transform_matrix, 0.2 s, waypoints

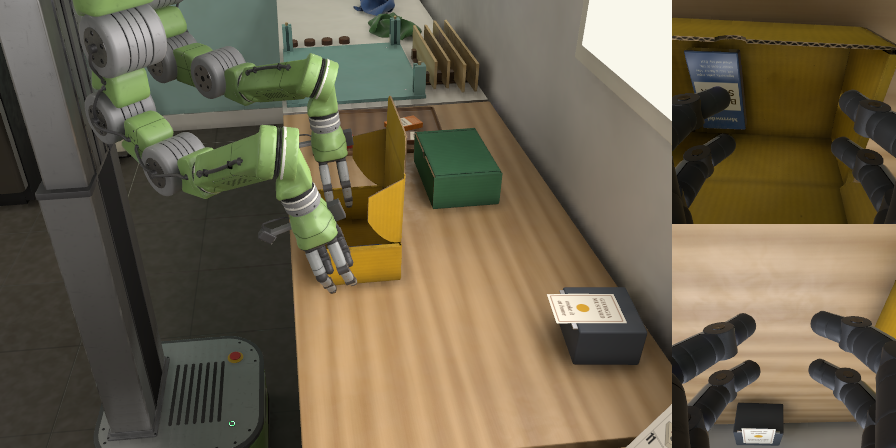R 426 -481 1000, 34 1 -94, -1 100 0, 35, tips 18 -25 146, 18 26 147, -18 25 146, -18 -26 147. L 448 -178 980, 12 -2 -99, -2 100 -2, 70, tips 18 43 147, 18 -43 147, -18 -43 147, -18 43 147. Base. Camera 364 -1416 1711, 5 84 -55, 100 -9 -3
right matrix: -0.939 -0.007 0.344 0.426 -0.005 1.000 0.007 -0.481 -0.344 0.005 -0.939 1.000; gripper: 0.035; thumb: 0.018 -0.025 0.146; index: 0.018 0.026 0.147; middle: -0.018 0.025 0.146; ring: -0.018 -0.026 0.147
left matrix: -0.993 -0.020 0.117 0.448 -0.022 1.000 -0.018 -0.178 -0.116 -0.020 -0.993 0.980; gripper: 0.070; thumb: 0.018 0.043 0.147; index: 0.018 -0.043 0.147; middle: -0.018 -0.043 0.147; ring: -0.018 0.043 0.147
base: 0.000 0.000 0.000

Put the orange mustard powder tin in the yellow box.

right matrix: -0.939 -0.007 0.345 0.425 -0.005 1.000 0.005 -0.481 -0.345 0.003 -0.939 1.000; thumb: 0.018 -0.026 0.146; index: 0.018 0.026 0.146; middle: -0.018 0.026 0.146; ring: -0.018 -0.026 0.146
left matrix: -0.993 -0.042 0.108 0.437 -0.043 0.999 -0.005 -0.125 -0.108 -0.009 -0.994 0.981; gripper: 0.071; thumb: 0.018 0.044 0.147
